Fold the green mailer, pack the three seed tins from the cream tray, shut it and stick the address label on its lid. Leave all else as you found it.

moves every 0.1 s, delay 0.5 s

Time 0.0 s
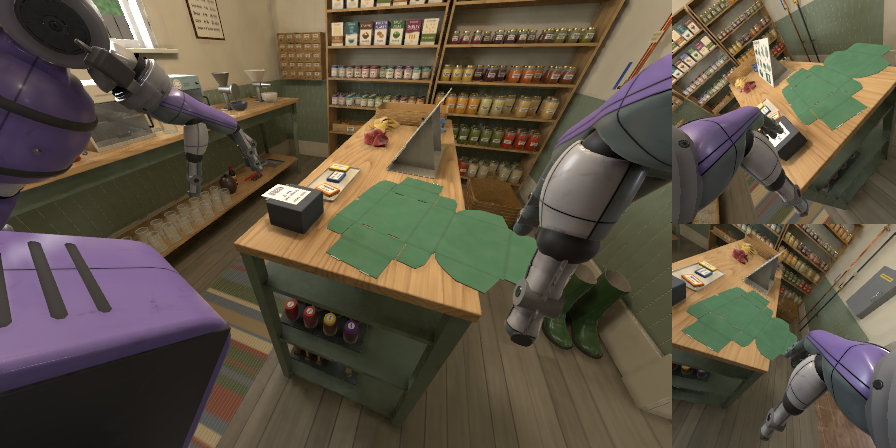C537 R537532280500600500560500580096t515488623i521606624m504606625r487607622e590489227 L454543340500600500440500420096t515512623i521394624m504394625r487393622e391544292 E537537

hold
Lm500502500
Li498500500m500519499r500511501
Li496500500m500544485r500542494
Li495500500m501556462r502564467
Lm502542456r503552448
Li498500500m502519468r503525455
Lr501503475
Lm501501494r500500492
Lm500500495r500500496
Rm500498500 Lr500500498
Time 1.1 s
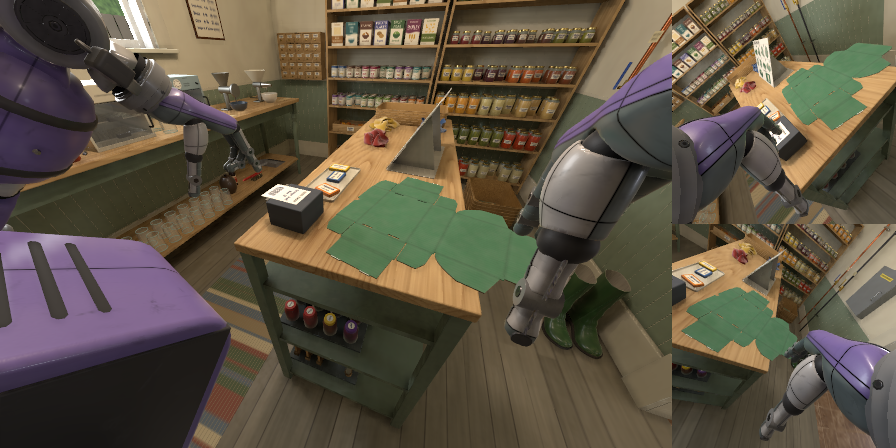C537 R537532280500600500560500580096t515488623i521606624m504606625r487607622e590489227 L454543340500600500440500420076t515512623i517395624m505447600r488449604e391544292 E537537

Ri498500500m500481499r500489501
Ri496500500m500456485r500458494
Ri495500500m502444462r502436467
Rm502458456r503448447
Ri498500500m502481468r502476456
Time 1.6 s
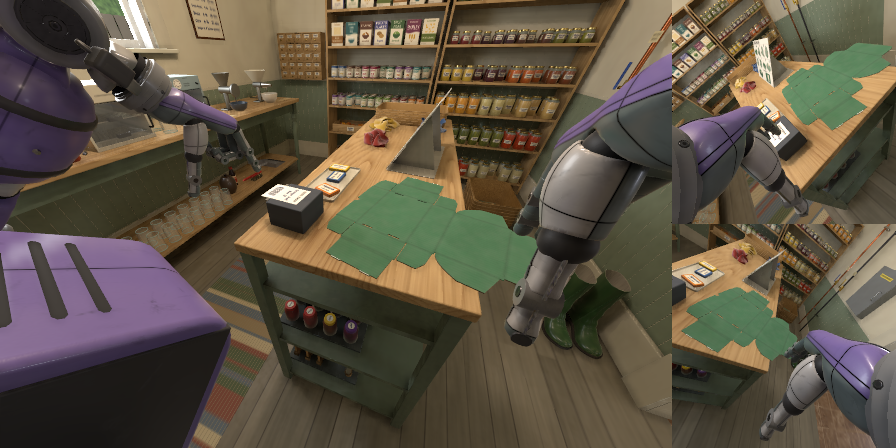C537 R537532280500600500560500580096t515488623i521606624m504606625r487607622e590489227 L454543340500600500440500420072t515512623i516395624m506456575r490460566e391544292 E537537

Rr501496478
Rm500499493r500499493
Rm500500495r500500495
R500498500r500501496e501502503 L500498500
R500491500e502502507 L500491500e503497503
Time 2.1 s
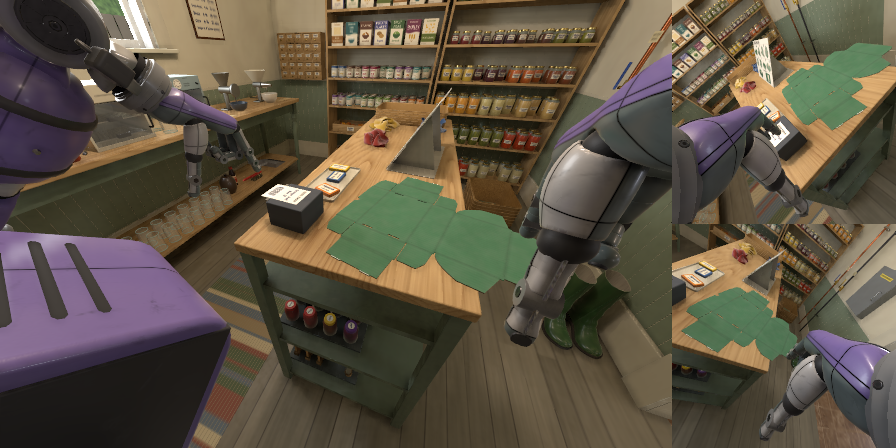C537 R537532280500600500560500580072t515488623i516604624m506545586r490540581e590489227 L454543340500600500440500420072t515512623i516395624m506456574r490460566e391544292 E537537

R499484499e502498509 L500484500e504492505
R499478499501500499500e500492508 L500478500501500500500e504485505
R500473500e499488505 L499473499e503481505
R500474500e499486503 L500474499500500499500e502480504
R500477499e499485501 L500477500e501480502
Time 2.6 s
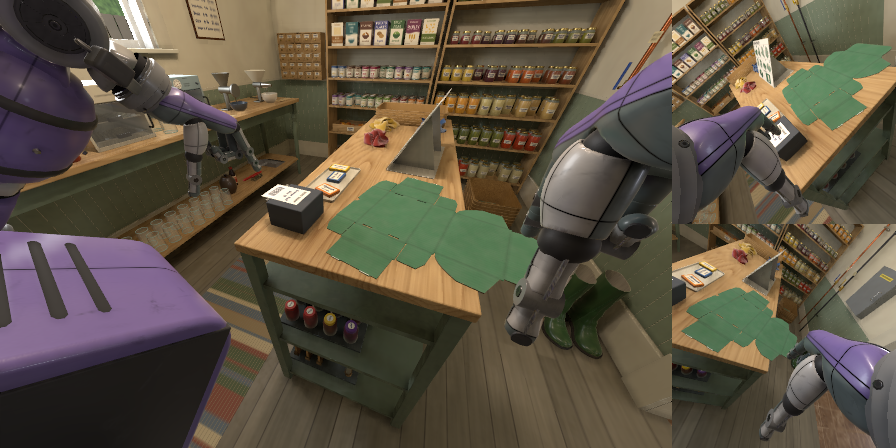C537 R537532280500600500560500580072t515488623i516605624m506544574r490540566e590490228 L454542340500600500440500420072t515512623i516395624m506456574r490460566e392545292 E537537

R500479500e499484500 L500479500e500480500
R499478500e498483499 L500478500e500478500
R499481499e498484498 L500480500e500481500
R500482500e498485497 L500482500e500482499
R501483501e499486497 L500483500e500482499
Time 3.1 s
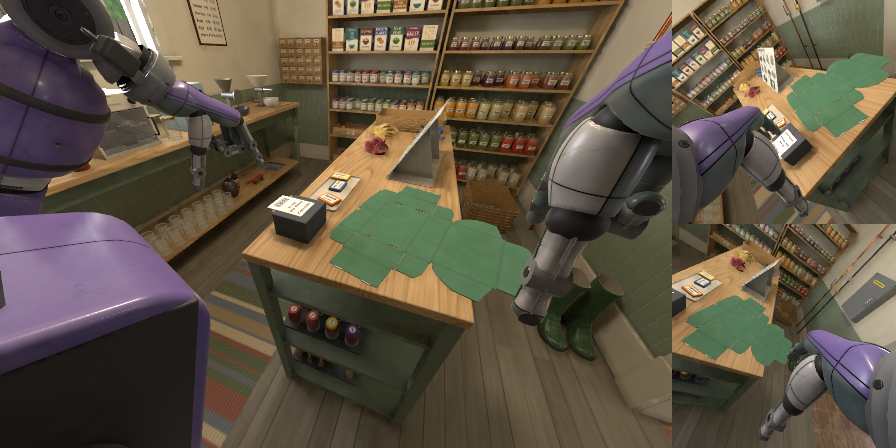C537 R539530282501600501560499580072t515488623i516605624m506544574r490540566e592496233 L455540342501600501440501420072t515512623i516395624m506456574r490460566e395548298 E537537

R501485501e499488497 L500485500e500483498
R501492501499500501500e500491497 L501492501500500501500e500487497
R501499501e501499500 L501499501499500501500e501495499
R501502501
hold
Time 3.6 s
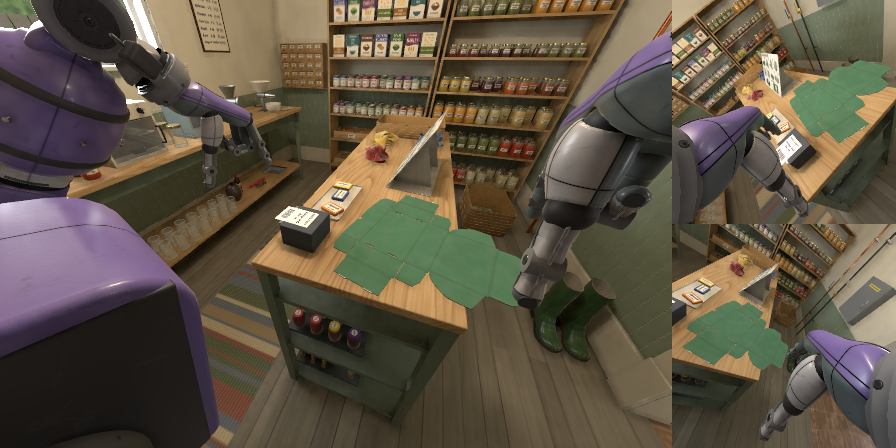C537 R541531286501600501560499580072t515488623i516605624m506544574r490540566e594500236 L458541345501600501440501420072t515512623i516395624m506456574r490460566e398549301 E537537

hold
L500499500
E497501
E480506
E456514
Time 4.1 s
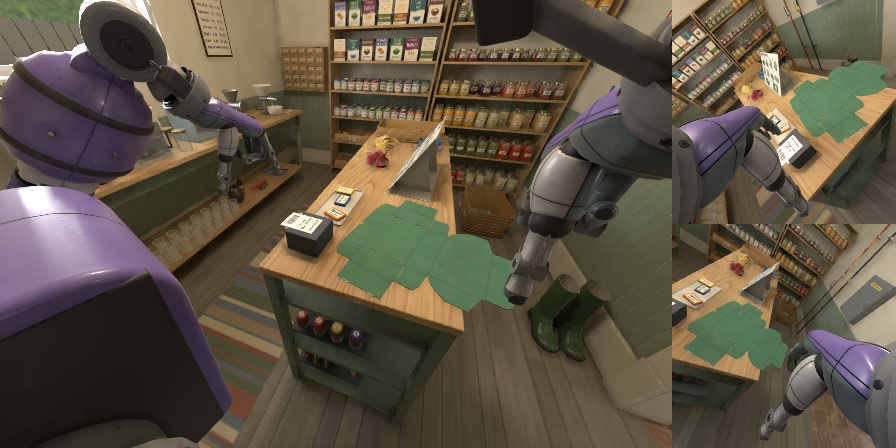C537 R544536289500600500560500580072t515488623i516605624m506544574r490540566e596504238 L460546348500600500440500420072t515512623i516394624m506456574r490460566e400550303 E537537

E437520
E437520
E458513
hold
hold
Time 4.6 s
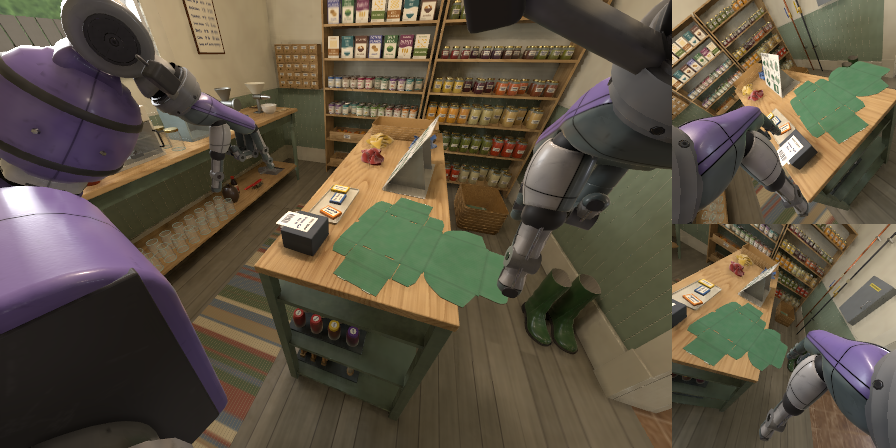C538 R541535291500600500557500582072t515488623i516605624m506544574r490540566e595503242 L455545347500600500444500417072t515512623i516394624m506456574r490460566e397550299 E535538

hold
hold
hold
hold
hold
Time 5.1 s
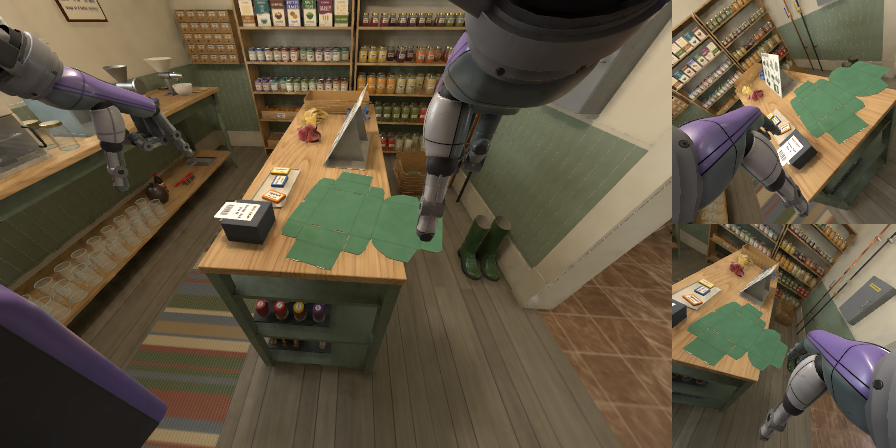C542 R525533299500600500535500594072t515488623i516605624m506544574r490540566e589502266 L428544333500600500466500406072t515512623i516394624m506456574r490460566e383548272 E521542

B500499501
B501497503
B502495506
B502493508
B503491510
B504489512
B504487515
B505486517
B506485518
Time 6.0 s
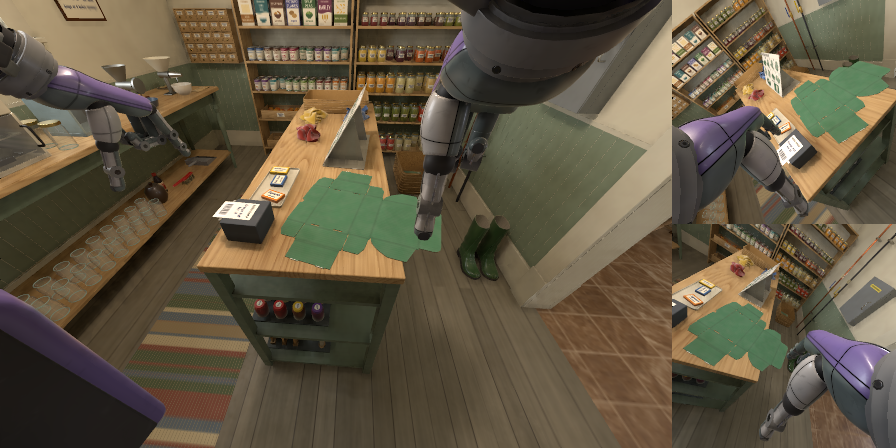C542 R524533299500600500534500594072t515488623i516605624m506544574r490540566e589502266 L427544332500600500466500406072t515512623i516394624m506456574r490460566e383548272 E520542

B506482521
B507480523
L501499499 B508479525
B508477527
B508475528
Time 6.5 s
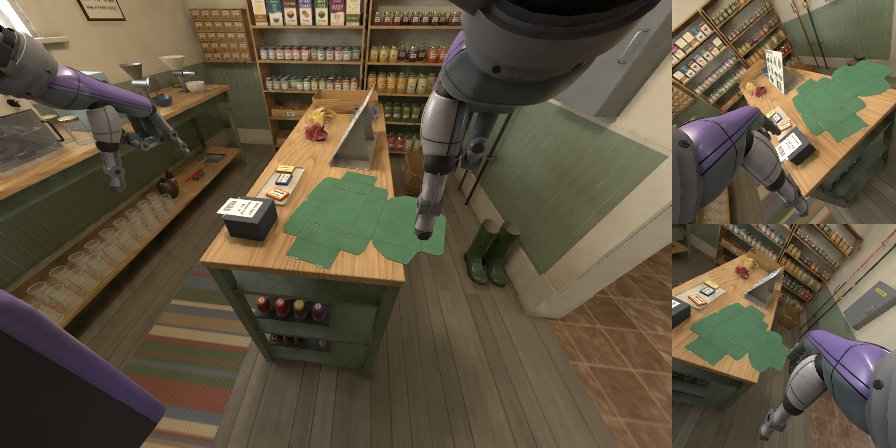C542 R524533299500600500534500594072t515488623i516605624m506544574r490540566e589502266 L427544332500600500466500406072t515512623i516394624m506456574r490460566e383548272 E520542

B509474530
B510473532
B511471534
B511470535
B511469536
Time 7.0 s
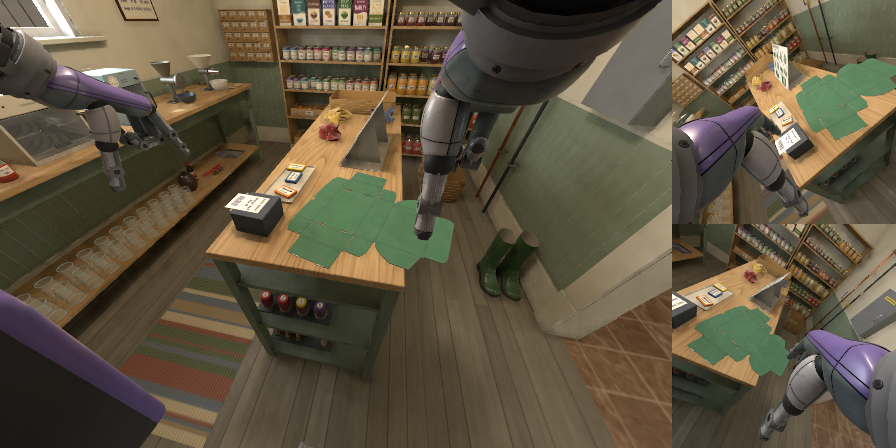C542 R524533299500600500534500594072t515488623i516605624m506544574r490540566e589502266 L427544332500600500466500406072t515512623i516395624m506456574r490460566e383548272 E520542

B512468538
B512466539
B512466539
B513465540
B514464543
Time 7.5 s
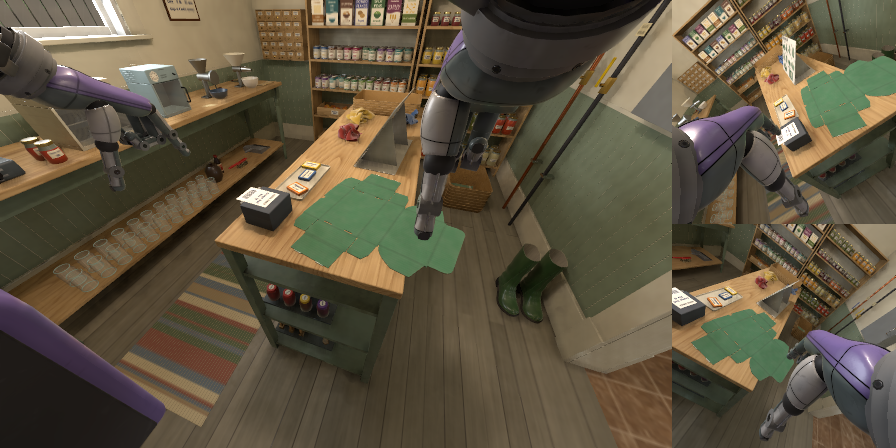C542 R524533299500600500534500594072t515488623i516605624m506544574r490540566e589502266 L427544332500600500466500406072t515512623i516394624m506456574r490460566e383548272 E520542

B514464543
B514463544
B514462545
B514462544
B515461545
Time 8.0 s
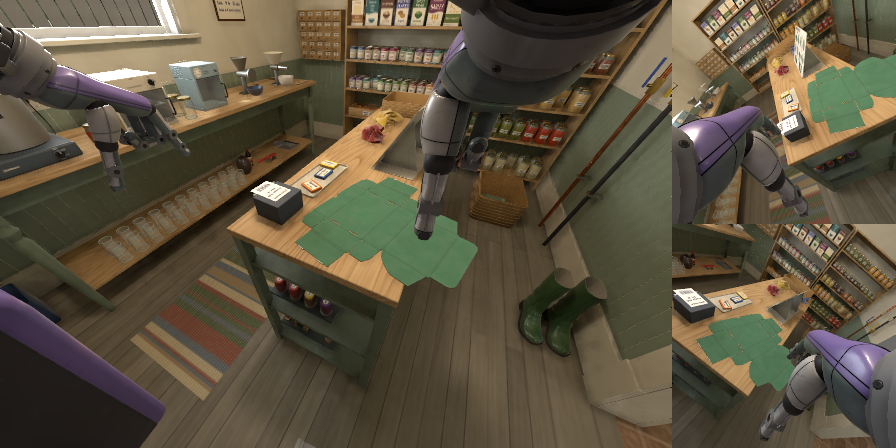C542 R524533299500600500534500594072t515488623i516605624m506544574r490540566e589502266 L427543332500600500466500406072t515512623i516394624m506456574r490460566e383548272 E520542

B515461545
B515460546
B514461546
B514461547
B515461547
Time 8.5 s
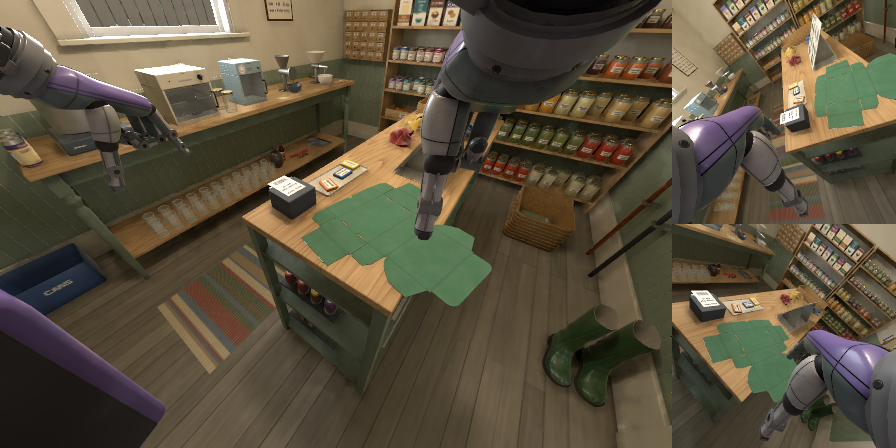C542 R524533299500600500534500594072t515488623i516605624m506544574r490540566e589502266 L427543332501600500466500406072t515512623i516395624m506456574r490460566e383548272 E520542

B515460547
B515461545
B515461545
B514461545
B514462544
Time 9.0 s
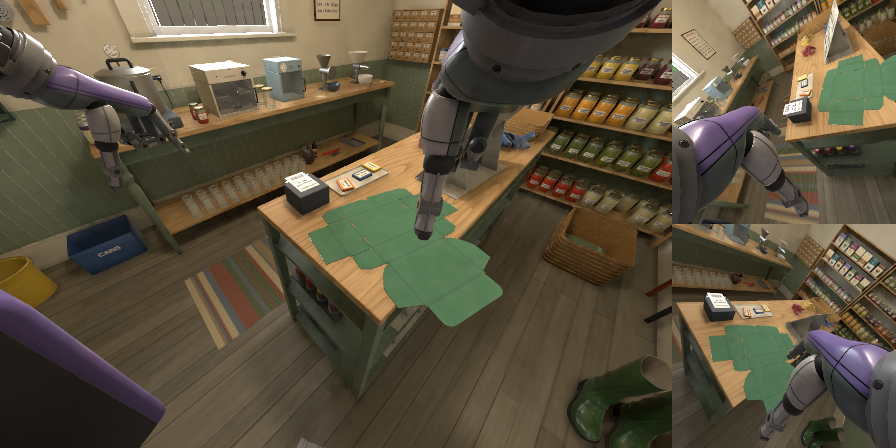C542 R524533299500600500534500594072t515488623i516605624m506544574r490540566e589502266 L427543332500600500466500406072t515512623i516394624m506456574r490460566e383548272 E520542

B514463544
B513464543
B513464543
B513464541
B513465540
